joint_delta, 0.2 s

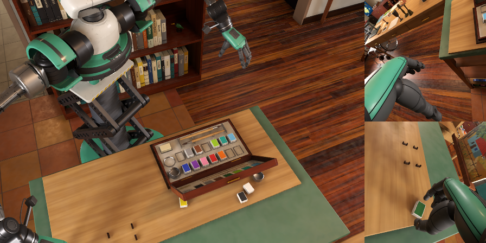R joints 94 94 -101 72 128 -54 -62, 426 -607 39, 0 -1 -100, 90 43 -1, 29, tips 15 16 124, 15 77 125, 6 43 75, -10 40 66, -21 39 59. L joints 86 94 -75 128 70 -62 39, 449 342 148, 1 0 -100, -100 -1 -1, 96, tips 15 12 123, 21 -106 124, 4 -106 125, -13 -107 122, -28 -104 102. Torso joints 241. Base. Camera 883 -636 1075, -35 50 -79, 82 58 0

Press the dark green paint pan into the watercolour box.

R491492491491517510487494t500503500i500495500m500500499r500500499l499500500
